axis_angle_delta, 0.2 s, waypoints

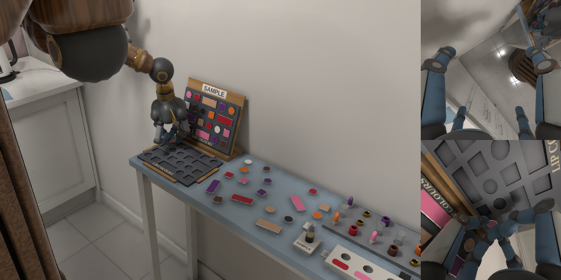R 603 -44 30, 19 2 -98, -2 100 1, 22, tips 0 -20 178, 34 0 132, 0 22 179, 17 0 149. L 642 257 329, 0 0 -100, 0 -100 0, 195, tips 0 110 179, 110 0 179, 0 -110 179, -110 0 179. Base. Camera -353 -693 709, 76 39 -52, 46 -89 0

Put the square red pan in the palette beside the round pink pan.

right position: 0.0 0.0 0.0; gripper: 2.5; thumb: 0.0 -0.2 0.0; index: 0.0 0.0 0.0; middle: 0.0 0.0 0.0; ring: 0.0 0.0 0.0
left position: 0.0 0.0 0.0; rotation: 0.86 -0.30 0.40 0.1
base: 0.0 0.0 0.0
